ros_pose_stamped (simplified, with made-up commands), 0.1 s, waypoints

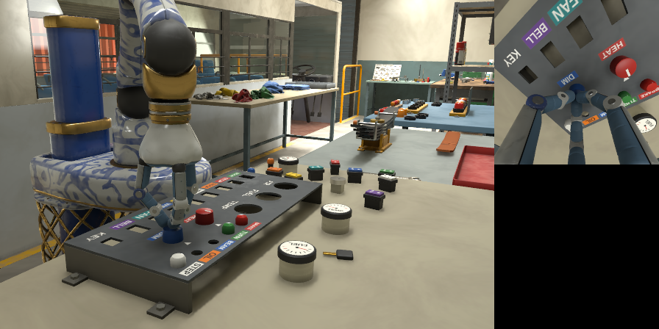R 452 -366 81, -1 -2 -100, 91 42 -1, 2, tips 0 -11 145, 7 4 143, -7 4 143. Base. Camera 847 -855 322, -46 85 -24, 88 48 1
pose: {position: {x: 0.4524, y: -0.3661, z: 0.0807}, orientation: {x: 0.540, y: 0.842, z: -0.009, w: 0.001}}
gripper: {position: 0.0022}
thumb: {thumb_x: 0.0000, thumb_y: -0.0114, thumb_z: 0.1447}
index: {index_x: 0.0071, index_y: 0.0037, index_z: 0.1434}
middle: {middle_x: -0.0068, middle_y: 0.0039, middle_z: 0.1435}
base: {forward: 0.0000, left: 0.0000, turn_left: 0.000}

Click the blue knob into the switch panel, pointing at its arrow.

pose: {position: {x: 0.4584, y: -0.3558, z: 0.0900}, orientation: {x: 0.539, y: 0.842, z: -0.002, w: 0.000}}
gripper: {position: 0.0007}
thumb: {thumb_x: 0.0000, thumb_y: -0.0089, thumb_z: 0.1436}
index: {index_x: 0.0055, index_y: 0.0032, index_z: 0.1428}
middle: {middle_x: -0.0052, middle_y: 0.0033, middle_z: 0.1429}
base: {forward: 0.0005, left: 0.0003, turn_left: 0.000}
